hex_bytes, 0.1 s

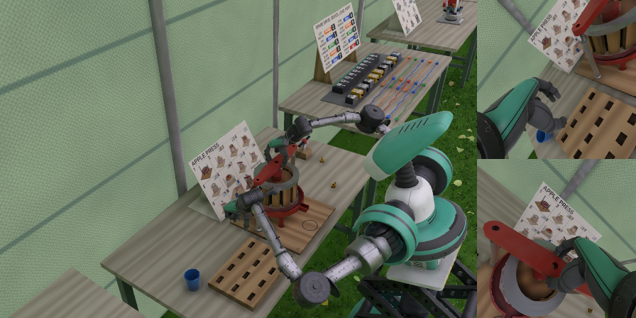R 114 1044 1476, 0 100 0, -82 0 58, 46, tips 16 17 124, 24 78 125, 7 78 125, -10 42 56, -22 41 51. L -35 1093 1175, 0 100 0, 49 0 -87, 42, tips 15 -18 124, 24 -75 125, 6 -75 125, -10 -40 66, -21 -39 60. Base. Camera 1309, -2 57 82, 100 4 0

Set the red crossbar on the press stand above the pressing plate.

7FD80180B800800800ABA800800800800800800800800800800800800800800800800800800800800800917800800800800800800800800800800800800800800800800800800
